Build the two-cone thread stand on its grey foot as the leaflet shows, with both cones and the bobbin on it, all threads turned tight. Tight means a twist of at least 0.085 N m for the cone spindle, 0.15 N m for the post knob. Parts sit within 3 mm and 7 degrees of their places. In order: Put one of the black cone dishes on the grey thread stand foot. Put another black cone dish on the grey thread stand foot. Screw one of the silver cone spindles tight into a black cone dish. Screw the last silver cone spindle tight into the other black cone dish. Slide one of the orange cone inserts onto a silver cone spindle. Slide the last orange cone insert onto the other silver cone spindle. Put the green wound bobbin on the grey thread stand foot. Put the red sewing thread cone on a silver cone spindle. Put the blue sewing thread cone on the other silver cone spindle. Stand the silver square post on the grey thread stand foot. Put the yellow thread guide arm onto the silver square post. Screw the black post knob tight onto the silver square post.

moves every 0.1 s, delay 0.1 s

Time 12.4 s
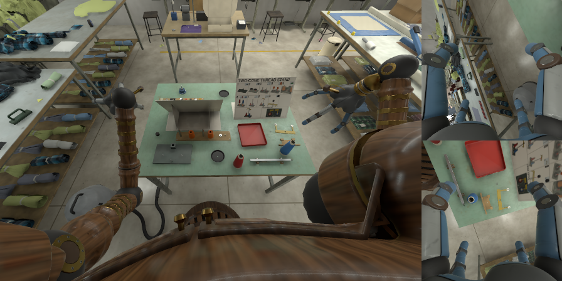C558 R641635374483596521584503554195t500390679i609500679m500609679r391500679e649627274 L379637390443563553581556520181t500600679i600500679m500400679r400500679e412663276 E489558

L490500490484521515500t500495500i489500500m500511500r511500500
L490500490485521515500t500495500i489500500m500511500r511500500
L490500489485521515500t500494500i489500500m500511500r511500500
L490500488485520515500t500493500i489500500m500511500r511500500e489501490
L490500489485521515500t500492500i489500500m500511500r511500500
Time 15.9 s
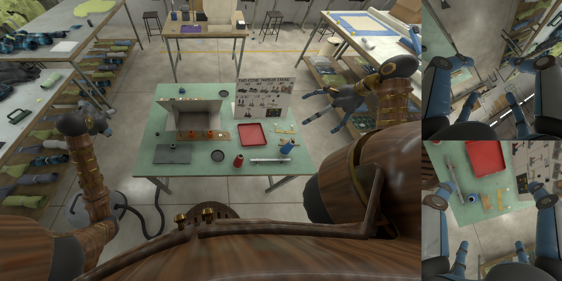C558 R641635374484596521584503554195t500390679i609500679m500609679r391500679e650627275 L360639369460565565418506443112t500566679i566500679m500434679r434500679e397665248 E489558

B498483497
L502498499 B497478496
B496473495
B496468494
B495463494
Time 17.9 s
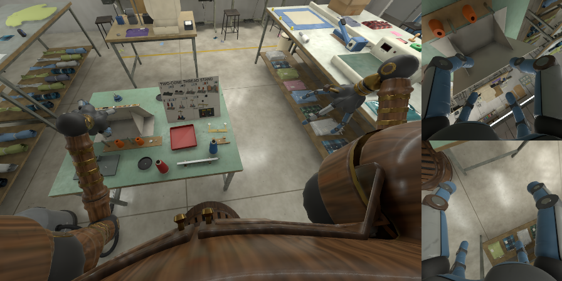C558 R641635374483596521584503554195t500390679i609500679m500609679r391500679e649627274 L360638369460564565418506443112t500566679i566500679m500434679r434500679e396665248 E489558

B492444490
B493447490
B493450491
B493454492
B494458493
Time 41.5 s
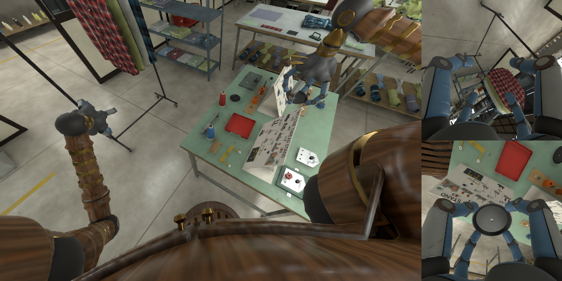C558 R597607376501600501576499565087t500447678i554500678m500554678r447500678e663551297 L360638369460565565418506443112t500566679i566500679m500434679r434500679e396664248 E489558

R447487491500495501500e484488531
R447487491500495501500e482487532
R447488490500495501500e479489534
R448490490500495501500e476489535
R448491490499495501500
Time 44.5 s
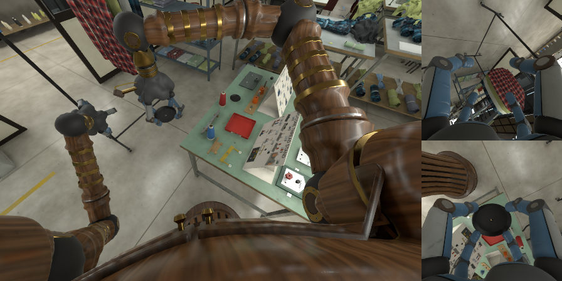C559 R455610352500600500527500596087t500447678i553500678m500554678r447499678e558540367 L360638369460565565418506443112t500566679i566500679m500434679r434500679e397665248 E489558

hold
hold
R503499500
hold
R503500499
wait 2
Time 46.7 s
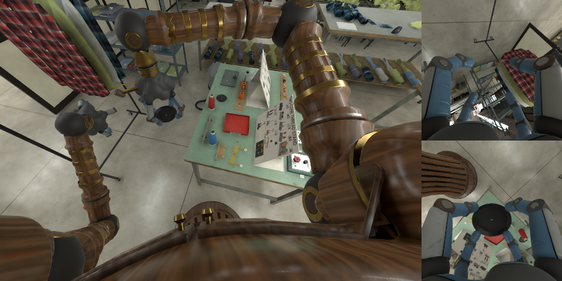C558 R455610353500600500527500596087t500447678i554500678m500553678r447499678e558540367 L360639369460565565418507443112t500566679i566500679m500434679r434500679e394664251 E489558

B530559445
B530558446
B529556448
B527553450
B525550453
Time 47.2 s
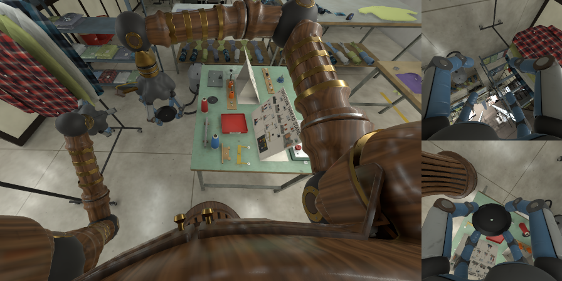C558 R456610353500600500527500596087t500447678i554500678m500553678r447499678e559540367 L361639369460565565418507443112t500566679i566500679m500434679r434500679e394664251 E489558

B523547457
B521542461
B519537466
B515532471
B512526476
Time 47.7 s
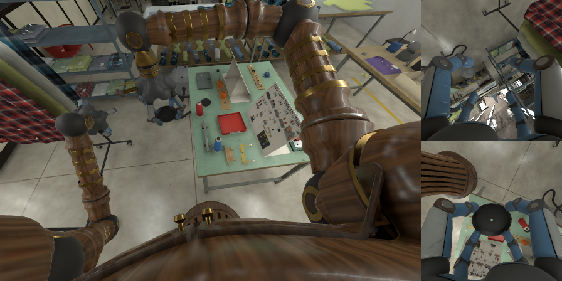C559 R456610352500600500527500596087t500447678i554500678m500553678r447499678e560540366 L361639369460565565418506443112t500566679i566500679m500434679r434500679e396664249 E489558

B509519482
B506513489
B503506495
B501503496
B500504493
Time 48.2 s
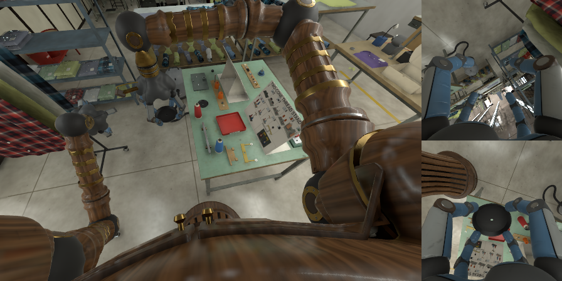C559 R456610352500600500527500596087t500447678i554500678m500553678r447499678e560540366 L361638369460565565418506443112t500566679i566500679m500434679r434500679e397665248 E489558

R501499499 B500509486
B500514480
B500519473
B500524467
B501528461
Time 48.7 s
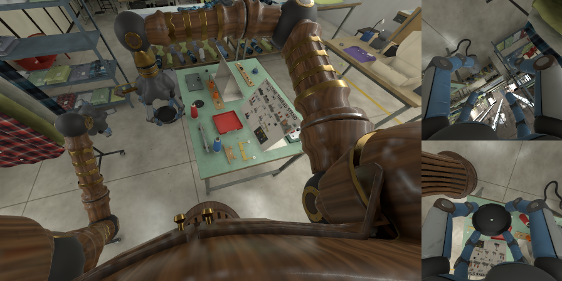C559 R455610352500600500527500596087t500447678i554500678m500553678r447499678e559540366 L360638369460565565418506443112t500566679i566500679m500434679r434500679e395665249 E489558

B502531455
B502534450
B502538445
B502541440
B502544435
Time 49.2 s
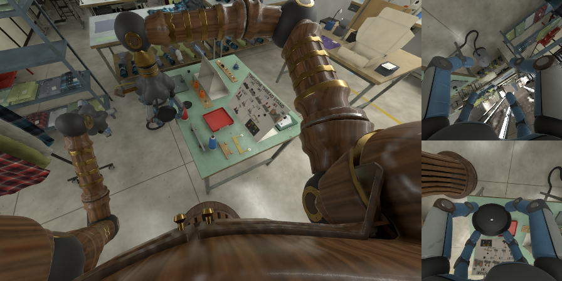C559 R455610352500600500527500596087t500447678i554500678m500553678r447499678e560540365 L360638369460565565418506443112t500566679i566500679m500434679r434500679e395665250 E489558

B503547431
B503549428
B503551425
B504553423
B504555421
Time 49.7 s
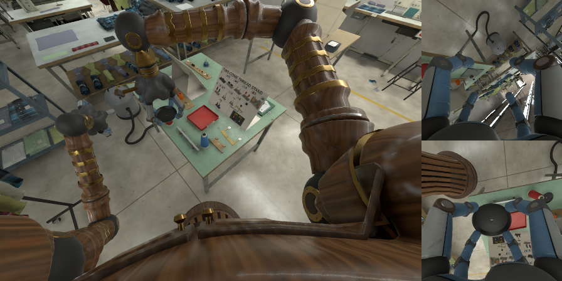C558 R455610353500600500527500596087t500447678i554500678m500553678r447499678e560540365 L360638369460565565418506443112t500566679i566500679m500434679r434500679e394664251 E489558

B504555419
B505556418
B505556418
B504556418
B504555419
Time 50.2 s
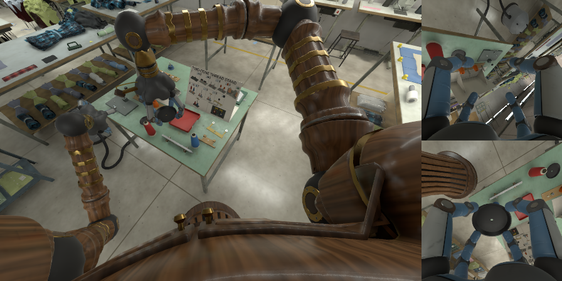C558 R455610353500600500527500596087t500447678i554500678m500553678r447499678e559540367 L360638369460565565418506443112t500566679i566500679m500434679r434500679e397664248 E489558

B504555420
B504554422
B503552424
B503549427
B503547431
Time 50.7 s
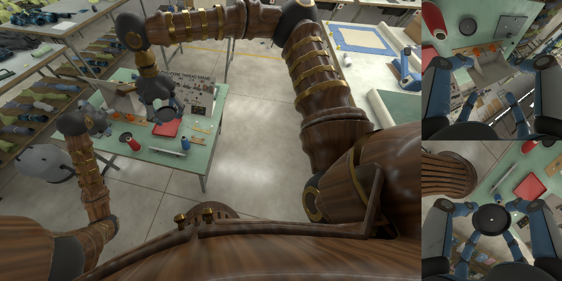C558 R456610353500600500527500596087t500447678i554500678m500553678r447499678e559540367 L360639369460565565418507443112t500566679i566500679m500434679r434500679e397664248 E489558

B503545434
B503543438
B502540443
B501536448
B501532453
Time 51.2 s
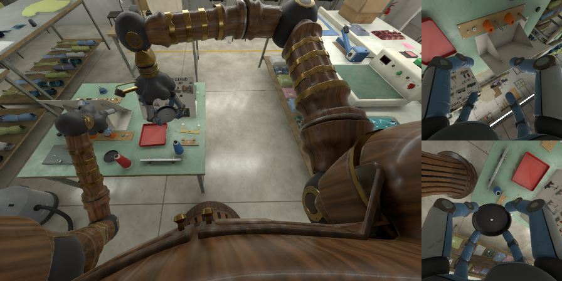C559 R456610353500600500527500596087t500447678i554500678m500553678r447499678e560540365 L361639369460565565418506443112t500566679i566500679m500434679r434500679e396664250 E489558

B501528459
B501524465
B501520471
Ri487499497m499486497 B501516477
B500511483
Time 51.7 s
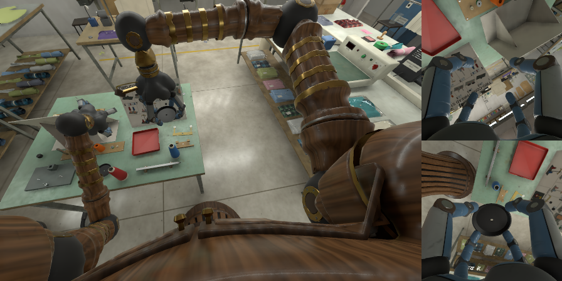C558 R456610353500600500527500596087t500447678i554500678m500553678r447499678e560540366 L361638369460565565418506443112t500566679i566500679m500434679r434500679e396664249 E489558

B500506490
B500503497
B500504500
B501508501
B502513503
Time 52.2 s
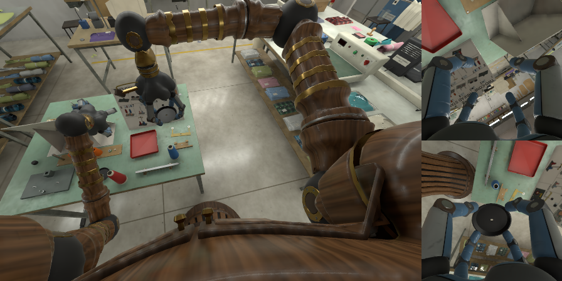C559 R456610352500600500527500596087t500447678i554499678m500553678r447499678e559540367 L360638369460565565418506443112t500566679i566500679m500434679r434500679e396665248 E489558

B503519504
B503525504
B503530505
B504534506
B505538507
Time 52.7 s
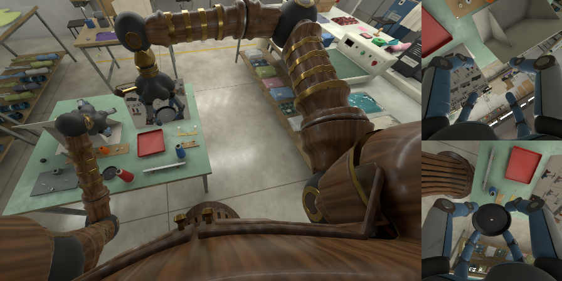C559 R455610352500600500527500596087t500447678i554499678m500553678r447499678e558540367 L360638369460565565418506443112t500566679i566500679m500434679r434500679e396665248 E489558

B506542508
B506546508
B506550509
B506553510
B507555510
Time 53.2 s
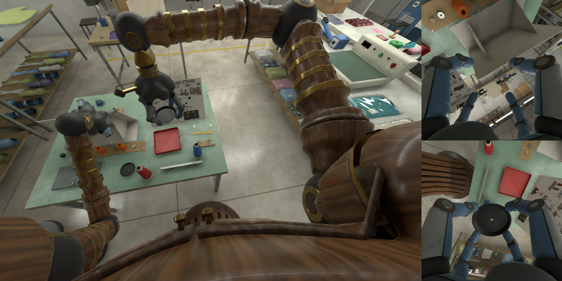C559 R455610352500600500527500596087t500447678i554499678m500553678r447499678e555540367 L360638369460565565418506443112t500566679i566500679m500434679r434500679e393665247 E489558

B507558510
B508560511
B508561511
B508562511
B507563511
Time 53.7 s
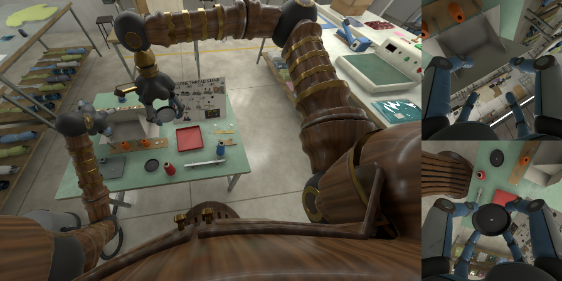C559 R455610352500600500527500596087t500447678i554499678m500553678r447499678e555540367 L360639369460565565418506443112t500566679i566500679m500434679r434500679e393665247 E489558

B507563511
B508562511
B508561511
B507560511
B507558511
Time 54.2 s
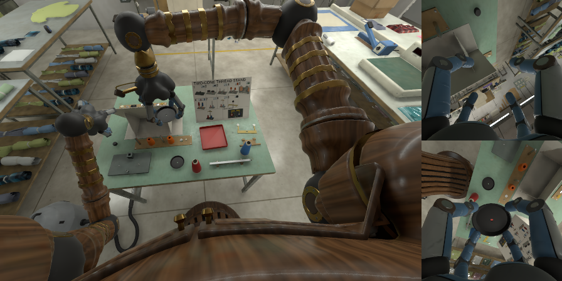C559 R456610352500600500527500596087t500447678i554499678m500553678r447499678e555540367 L360639369460565565418507443112t500566679i566500679m500434679r434500679e394665247 E489558

B507556510
B507553509
B506550509
B506546509
Rt500510497i487501496r512499497 B506542508
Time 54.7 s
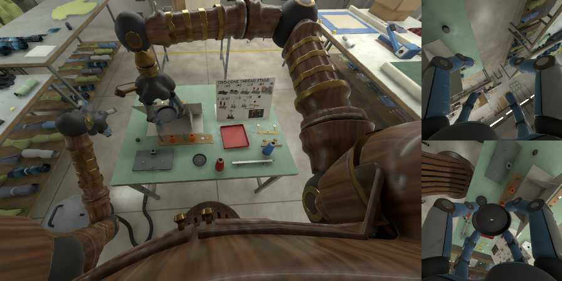C559 R456610352500600500527500596087t500447678i554499678m500553678r447499678e557540367 L361639369460565565418507443112t500566679i566500679m500434679r434500679e395665247 E489558

B505538507
B504534506
B504530505
B503525504
B502519503
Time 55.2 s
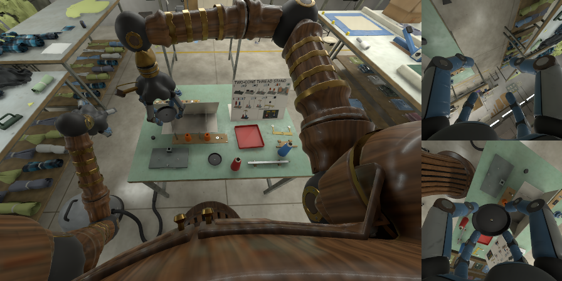C558 R456610352500600500527500596087t500447678i553500678m499554678r446499678e558540367 L361638369460565565418507443112t500566679i566500679m500434679r434500679e396665248 E489558

B502513502
Ri487499497m501486496r513499497 B501508502
hold
hold
hold
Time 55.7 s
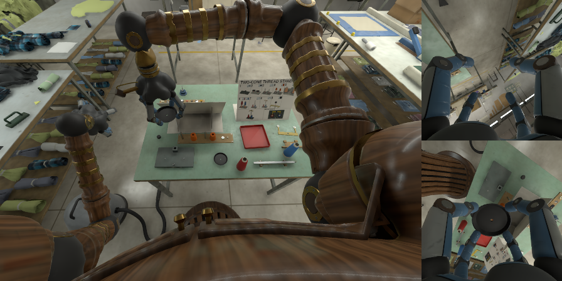C559 R456610352500600500527500596087t500447678i553499678m500553678r447499678e560540367 L361638369460565565418507443112t500566679i566500679m500434679r434500679e397664248 E489558

hold
hold
R502507497
R504517495
R505531494
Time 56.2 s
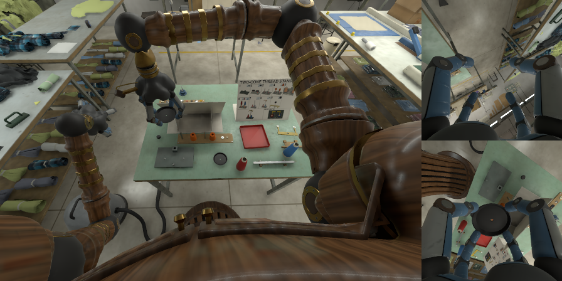C558 R456613352500600500527500596087t500447678i553499678m500553678r447499678e559542367 L360639369460565565418507443112t500566679i566500679m500434679r434500679e397665248 E489558

R505542493e502524504
R505548494e499523503
R503549495
R503549495500499501500
R504549495e500530502
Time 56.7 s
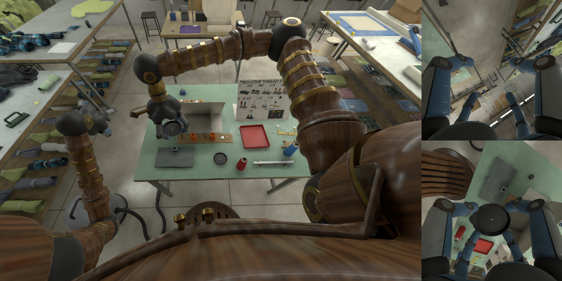C559 R457638349500600500527500596087t500447678i553499678m500553678r447499678e559557369 L360638369460565565418506443112t500566679i566500679m500434679r434500679e397664248 E489558

R504549496e498527501 Le499499501
R503549496e498526500
R503549496
R503547497
R503548496e496530497
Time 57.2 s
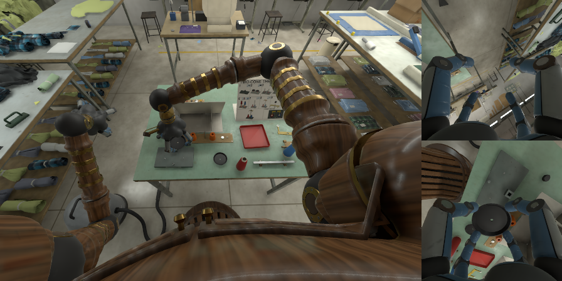C559 R458666347500600500526500596087t500447678i553499678m500553678r447499678e557572369 L360638369460565565418506443112t500566679i566500679m500434679r434500679e397664248 E489558

R503548497e496526497
R503545497e495526496
R503540497e497524496
R503533497
R502528498
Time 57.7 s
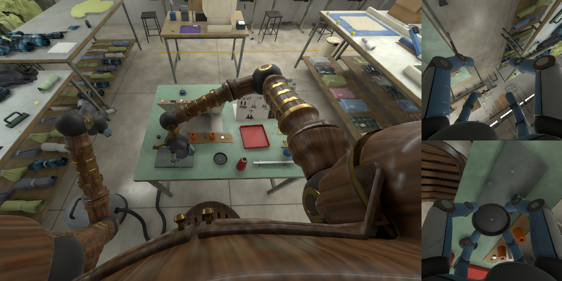C559 R459689346500600499526500596087t500447678i553499678m500553678r447499678e555584367 L360638369460565565418506443112t500566679i566500679m500434679r434500679e397664248 E489558

R502523498
R502519499
R501515499e496506498
R501511499e495505498
R501506499
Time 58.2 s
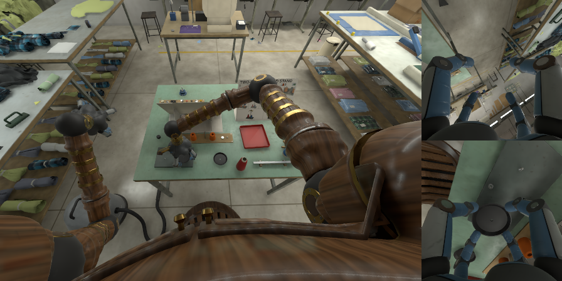C559 R460702346500600500526500596087t500447678i553499678m500553678r447499678e554591365 L360638369460565565418506443112t500566679i566500679m500434679r434500679e397664248 E489558

R501503498
R501501499
hold
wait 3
R501500500
R499502500500500499500
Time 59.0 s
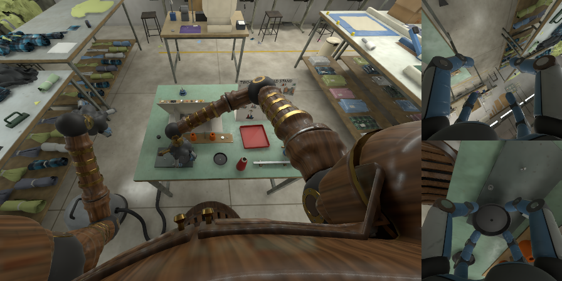C558 R460705346500600500526500596087t500447678i553499678m500553678r447499678e554593365 L360639369460565565418506443112t500566679i566500679m500434679r434500679e397665248 E489558

R499503500
R500504500
R501505500
R501505499
R501505499
